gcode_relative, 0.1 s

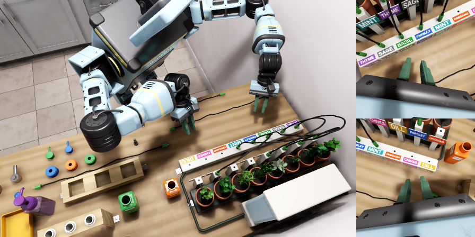R 461 -135 1008, 51 -16 -85, 0 -98 18, 23. L 610 163 975, 35 -38 -86, -88 -44 -16, 23. Base. Camera 684 -471 1833, -31 36 -88, 73 68 2

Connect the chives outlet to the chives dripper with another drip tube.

T1 G91 G1 X-4.3 Y0.9 Z-3.8 A-1.5 B2.8 C2.4 S23.3
T2 G91 G1 X-1.3 Y8.8 Z-1.5 A3.5 B0.6 C-1.7 S23.3
